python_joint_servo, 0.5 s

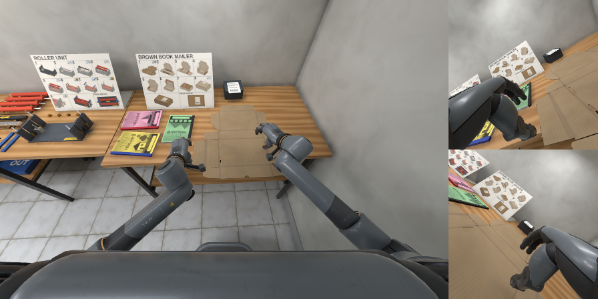R joints 3 39 -29 112 9 -38 31, 583 -176 92, 36 12 -92, 88 30 38, 57, tips 17 10 123, 27 84 125, 6 84 124, -16 84 121. L joints -6 33 -40 121 -30 -60 72, 507 153 95, 39 -4 -92, -91 -20 -37, 56, tips 17 -11 124, 27 -83 125, 6 -83 125, -16 -83 121. Torso joints 702. Base. Head 0 54. Camera 123 0 647, 59 0 -81, 0 -100 0
right.servo_j([0.055, 0.681, -0.509, 1.954, 0.160, -0.656, 0.536])
right.gripper.move(0.057)
right.move_thumb(0.017, 0.010, 0.123)
right.move_index(0.027, 0.084, 0.125)
right.move_middle(0.006, 0.084, 0.124)
right.move_ring(-0.016, 0.084, 0.121)
left.servo_j([-0.097, 0.584, -0.689, 2.106, -0.515, -1.047, 1.263])
left.gripper.move(0.056)
left.move_thumb(0.017, -0.011, 0.124)
left.move_index(0.027, -0.083, 0.125)
left.move_middle(0.006, -0.083, 0.125)
left.move_ring(-0.016, -0.083, 0.121)
torso.move(0.702)
base.move(0.000, 0.000, 0.000)
head.move(-0.001, 0.944)

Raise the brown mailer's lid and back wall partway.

right.servo_j([0.086, 0.517, -0.637, 2.009, -0.007, -0.957, 0.620])
right.gripper.move(0.094)
right.move_thumb(0.017, -0.008, 0.123)
right.move_index(0.028, 0.102, 0.125)
right.move_middle(0.006, 0.102, 0.124)
right.move_ring(-0.017, 0.102, 0.121)
left.servo_j([0.057, 0.515, -0.554, 1.978, -0.116, -0.999, 1.296])
left.gripper.move(0.069)
left.move_thumb(0.017, -0.004, 0.124)
left.move_index(0.027, -0.090, 0.124)
left.move_middle(0.006, -0.090, 0.125)
left.move_ring(-0.016, -0.090, 0.121)
